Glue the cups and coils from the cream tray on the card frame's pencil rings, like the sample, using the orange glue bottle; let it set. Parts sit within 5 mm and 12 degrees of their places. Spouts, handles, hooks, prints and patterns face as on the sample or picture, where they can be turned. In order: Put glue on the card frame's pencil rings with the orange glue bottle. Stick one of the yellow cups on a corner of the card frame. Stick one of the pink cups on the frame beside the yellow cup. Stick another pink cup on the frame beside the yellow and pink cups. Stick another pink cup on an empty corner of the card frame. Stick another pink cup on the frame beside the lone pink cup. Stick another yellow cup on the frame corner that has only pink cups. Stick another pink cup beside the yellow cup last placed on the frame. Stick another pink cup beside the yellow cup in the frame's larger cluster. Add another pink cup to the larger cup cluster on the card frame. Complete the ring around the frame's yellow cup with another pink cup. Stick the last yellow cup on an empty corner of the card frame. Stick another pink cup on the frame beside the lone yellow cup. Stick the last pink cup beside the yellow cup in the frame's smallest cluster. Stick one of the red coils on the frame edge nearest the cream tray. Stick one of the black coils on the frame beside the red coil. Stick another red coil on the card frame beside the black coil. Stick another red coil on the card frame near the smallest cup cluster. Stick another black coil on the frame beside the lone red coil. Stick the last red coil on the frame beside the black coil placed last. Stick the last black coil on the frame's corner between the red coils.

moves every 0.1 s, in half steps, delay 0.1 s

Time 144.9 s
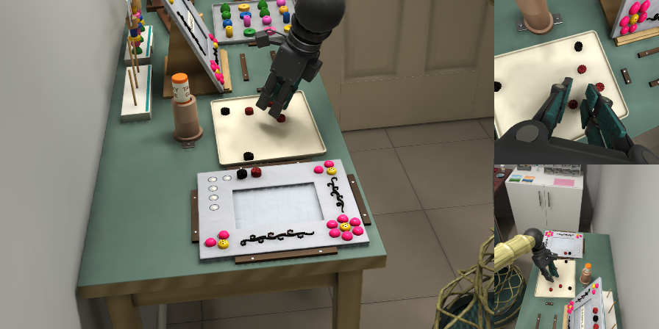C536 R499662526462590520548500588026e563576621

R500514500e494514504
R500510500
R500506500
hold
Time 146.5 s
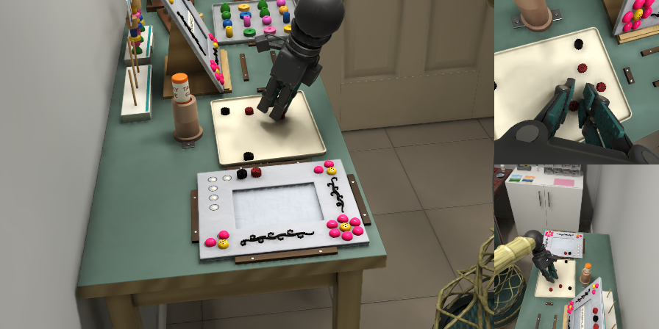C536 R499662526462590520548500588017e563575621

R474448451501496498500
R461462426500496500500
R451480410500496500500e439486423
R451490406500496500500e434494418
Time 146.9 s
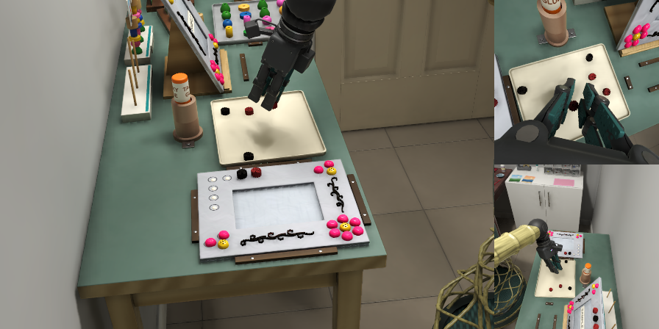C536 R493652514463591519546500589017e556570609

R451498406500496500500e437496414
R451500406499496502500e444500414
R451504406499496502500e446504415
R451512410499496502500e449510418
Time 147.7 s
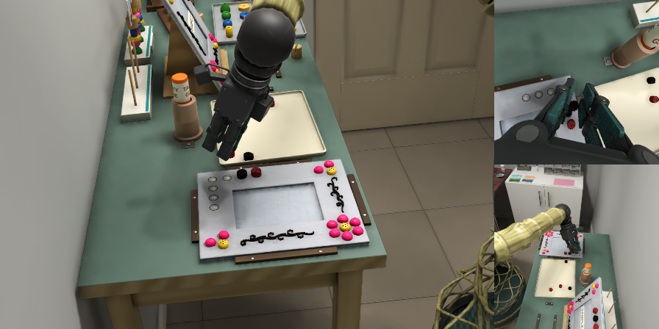C536 R474656478462591518541499591017e535573577

R497518495
hold
hold
hold
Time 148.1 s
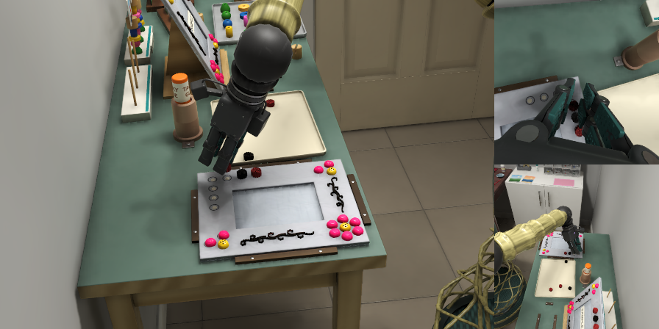C536 R473659477461591517540500592017e534574576

hold
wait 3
R499500502
hold
hold
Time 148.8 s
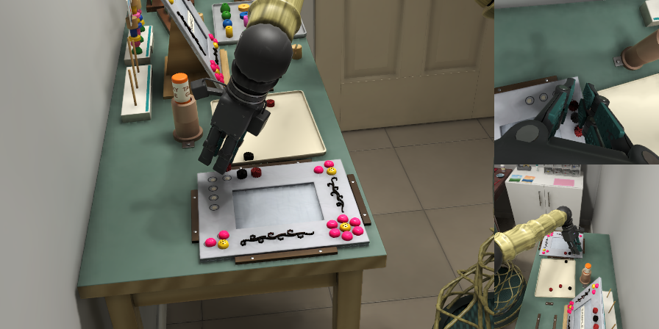C536 R473659478461591517540500592017e534574577

hold
R503508499
R503516499
R501518498
R498516499
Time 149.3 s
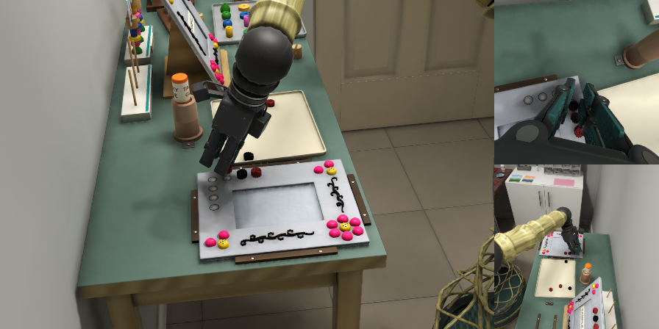C536 R474661477461591517540500592017e534575576

R500514500
R501510498
R501504498
R500502500500498500505
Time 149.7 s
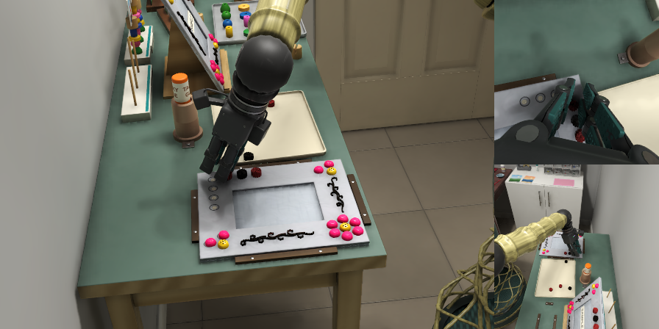C536 R473664477461591517540500592017e533576576

hold
hold
hold
R501498498
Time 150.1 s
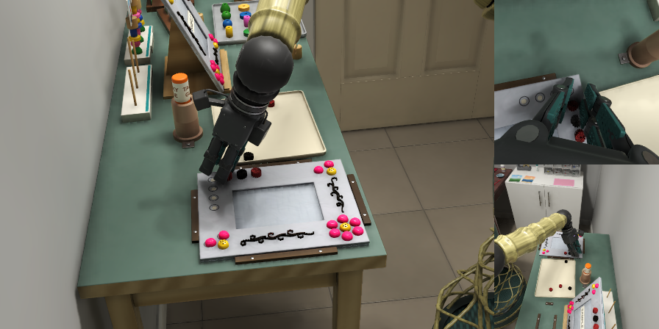C536 R473664477461591517539500592023e533576576

R501488498
R501472503
R503456516500502500500
R505446535
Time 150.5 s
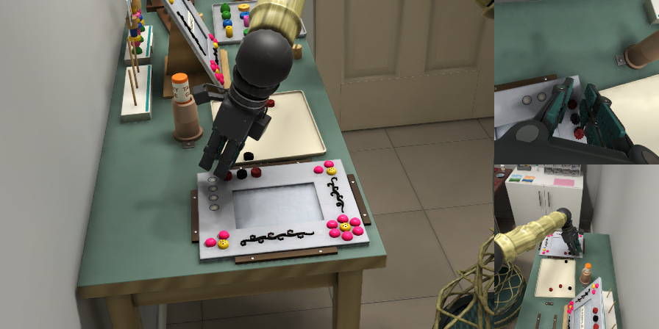C536 R474659479461591517540500592023e535573578

R511454564500502500500
R517468590500504500500e543494581
R519484603
R518494605501502498503
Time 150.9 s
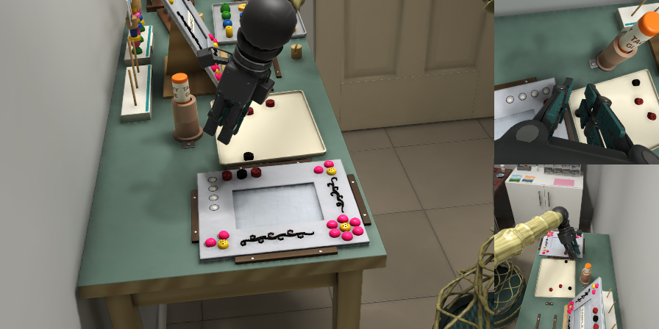C536 R477651496461590517542500591023e544571594

R518498605501504498500
R518500605
R518506605500504500500
R518514600e554524579
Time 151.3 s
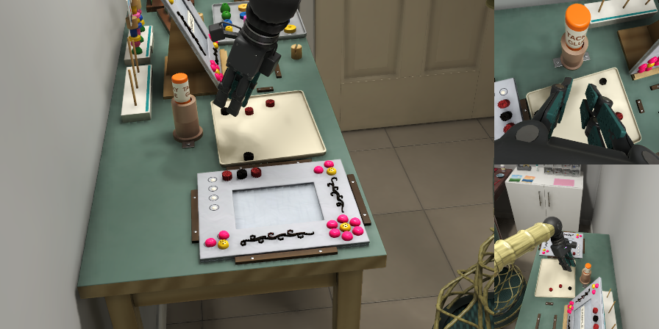C536 R480652519462591518544501590026e557573613

R516524585502504501500e542528564
R512534565503504499500
R507536538
R501528517500502500500
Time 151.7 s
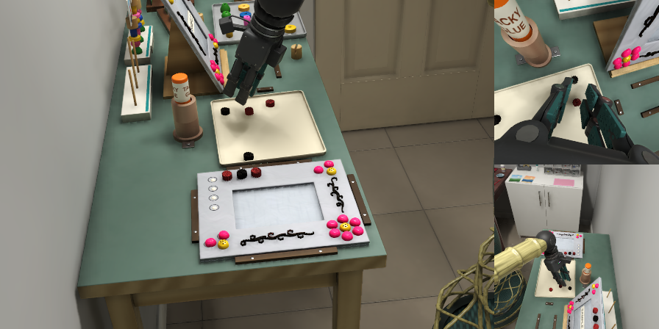C536 R483658533462591519545500589026e564579624

R501516504
hold
hold
R501500498
hold
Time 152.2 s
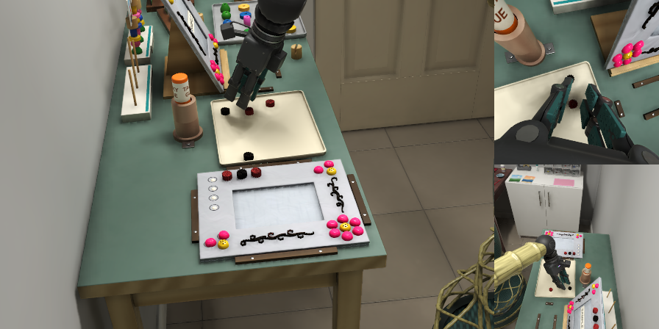C536 R483660534462591519546500589026e563579624

hold
hold
R501500498
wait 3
R500508500
R499516502
R499520504
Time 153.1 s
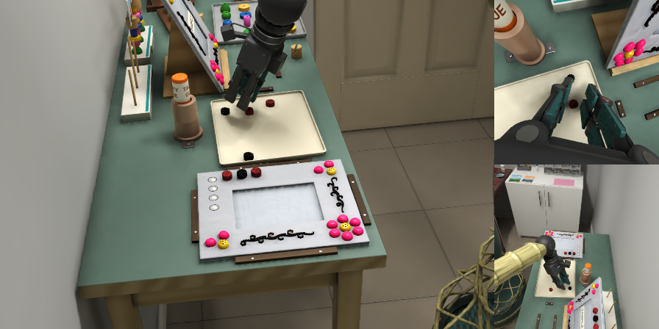C536 R483662534462591519546500589026e563580624

R499518502
R500514500
R501510498
hold
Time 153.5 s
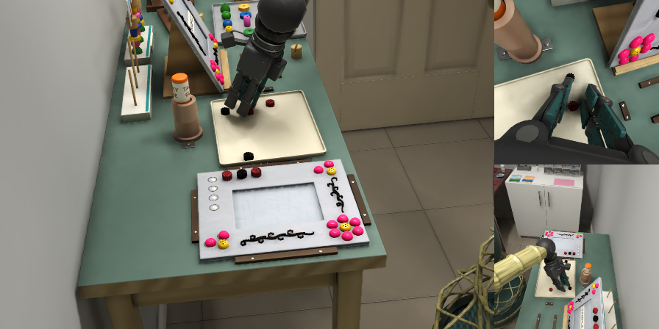C536 R483665534462591519546500589026e562581624

R500502500
R500502500500500500490
hold
hold
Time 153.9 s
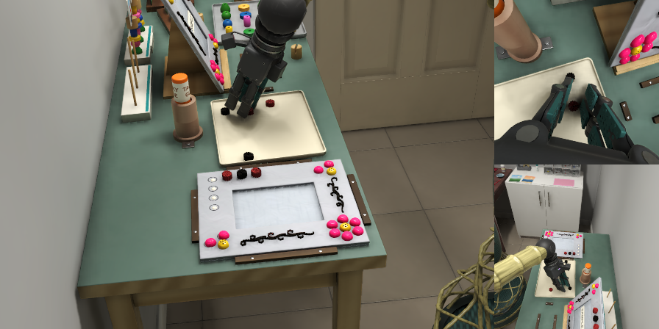C536 R483665534462591519546500589018e562581624

hold
hold
R498500499500500500497
hold
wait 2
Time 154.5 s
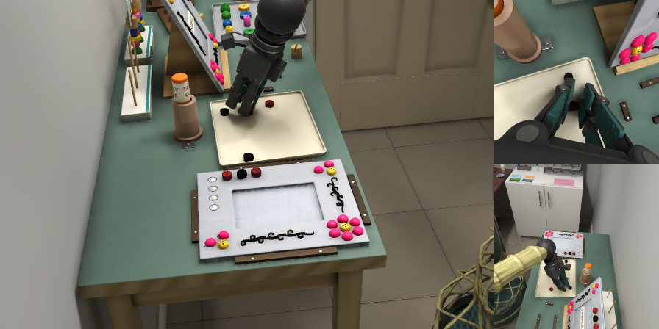C536 R483665534463591519546500589017e562581624

R500488500
R501474498
R500454487
R496444473500498500500e498476480
R487448443e477474461
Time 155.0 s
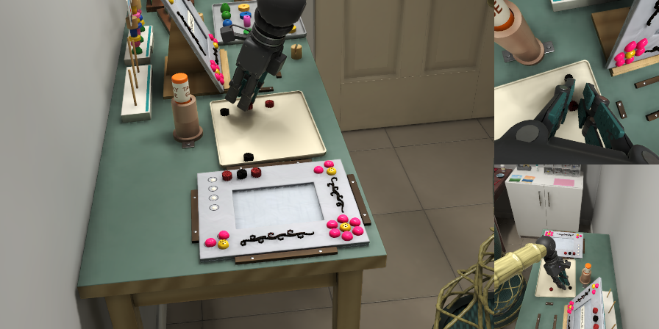C536 R483659533462591519546500589017e563577622

R483460417502496501500e455474437
R480478399502494501500
R480490395500494500500
R480496395
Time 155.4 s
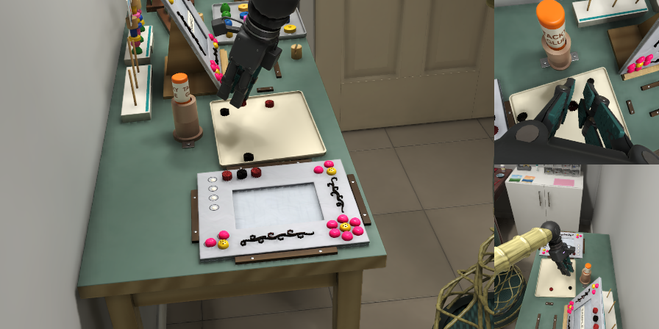C536 R479651515462591519543499590017e552572607

R479500396500496500500
R480500395500494500500
R482500395e451502417
R482500395497494501500
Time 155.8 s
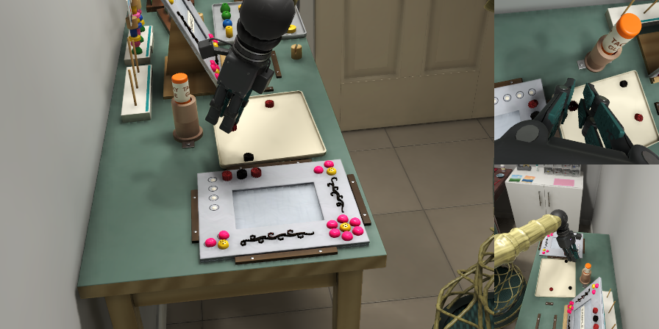C536 R475651492462591518540499592017e541571588

R480502395499494502500
R481504397499494502500
R482510400
R484520415500494500500
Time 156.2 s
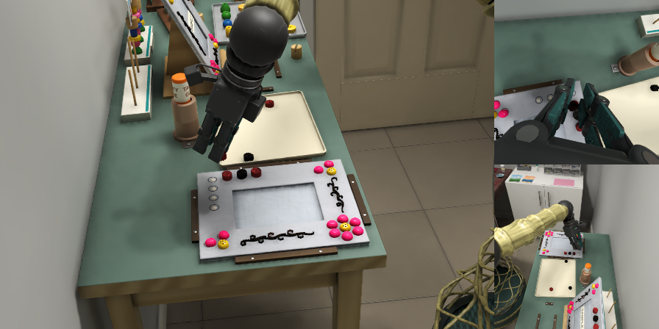C536 R471652470461591516537499593017e533572568

R486528432500494500500
R492530460
R497526482497498501500
R499516496
